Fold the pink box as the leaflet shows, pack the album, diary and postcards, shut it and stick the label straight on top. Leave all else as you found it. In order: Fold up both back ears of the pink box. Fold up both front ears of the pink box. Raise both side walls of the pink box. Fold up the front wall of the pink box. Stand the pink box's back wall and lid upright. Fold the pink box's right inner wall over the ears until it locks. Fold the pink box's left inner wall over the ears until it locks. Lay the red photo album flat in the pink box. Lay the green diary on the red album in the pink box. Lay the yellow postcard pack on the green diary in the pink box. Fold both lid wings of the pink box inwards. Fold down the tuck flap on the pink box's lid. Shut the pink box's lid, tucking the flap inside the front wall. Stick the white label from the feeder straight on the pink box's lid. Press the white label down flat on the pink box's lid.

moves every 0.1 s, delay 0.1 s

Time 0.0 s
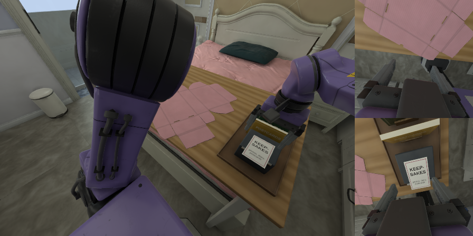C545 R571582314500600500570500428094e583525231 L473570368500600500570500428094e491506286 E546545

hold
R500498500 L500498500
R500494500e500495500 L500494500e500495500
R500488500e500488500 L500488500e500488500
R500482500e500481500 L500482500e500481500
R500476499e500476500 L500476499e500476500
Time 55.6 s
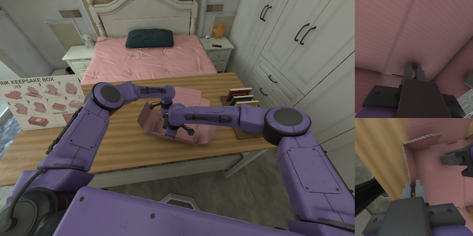C553 R489651338474596507524499597013e575571299 L483664366494597475509476403012e443568323 E510553

R502504507
R501504502
R500503499
hold
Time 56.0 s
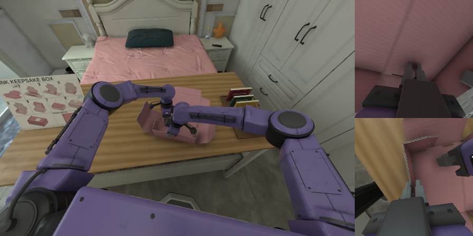C553 R489651339470595507523500597013e577573298 L483664366494597475509476403012e443568323 E510553

hold
R500501502500500500487
hold
hold
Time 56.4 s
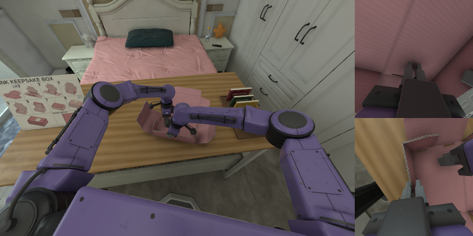C553 R489651338470595507523500597004e577572298 L483664366494597475509476403012e443568323 E510553

hold
hold
R500503500
R500504500
R500505500
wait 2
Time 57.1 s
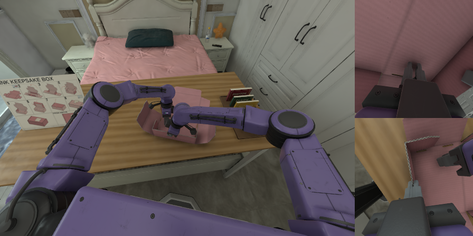C553 R489651339470595508523499597003e577572298 L483664366494597475509476403012e443568323 E510553

L499498497
L499489500499501501540
L502483513503506499540
L505480530508512496540
L508481543512516494540
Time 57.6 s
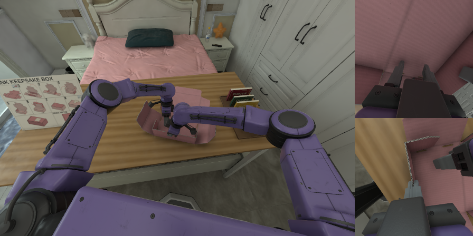C553 R489651338470595508523499597003e577572298 L483660369494597478504479402060e443565323 E510553

L509484549514518493534
L510487555515518493500
L508490558515518494500
L495494547511513496500
